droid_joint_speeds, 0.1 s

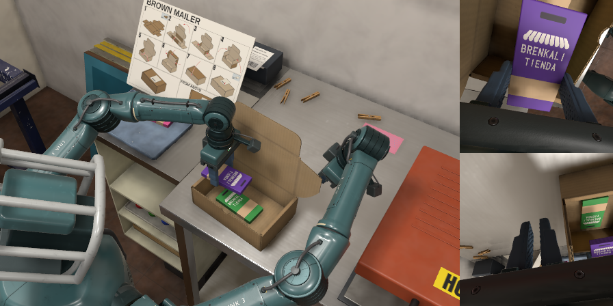R joints 116 35 -101 47 -55 96 -72, 594 -265 165, 11 41 -91, -99 4 -10, 10. L joints 115 3 -93 67 114 -98 -17, 473 -38 112, 0 0 -100, -99 -13 0, 57. Torso joints 266. Base. Camera -92 -545 1041, 51 43 -75, 64 -77 0

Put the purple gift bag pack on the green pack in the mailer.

[0.00, 0.01, 0.00, 0.03, 0.00, -0.01, 0.01, 0.91, -0.23, -0.33, -0.10, -0.29, -0.12, 0.21, -0.43, 0.51, 0.005, 0.000, 0.000, 0.00]
